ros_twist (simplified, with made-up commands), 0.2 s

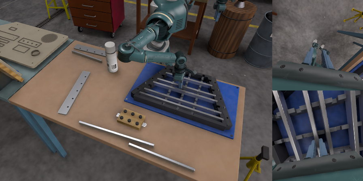R 291 -388 55, 20 1 -98, 7 -100 0, 12. L 325 246 209, 0 0 -100, 38 -92 0, 28. Base. Camera 421 -1234 936, -31 58 -75, 89 46 0

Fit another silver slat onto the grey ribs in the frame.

right_twist: {linear: {x: 0.000, y: 0.000, z: -0.005}, angular: {x: 0.00, y: 0.00, z: 0.00}}
right_gripper: {position: 0.000}
left_twist: {linear: {x: 0.000, y: 0.000, z: 0.000}, angular: {x: 0.00, y: 0.00, z: 0.00}}
left_gripper: {position: 0.028}
cmd_vel: {linear: {x: 0.000, y: 0.000}, angular: {z: 0.00}}
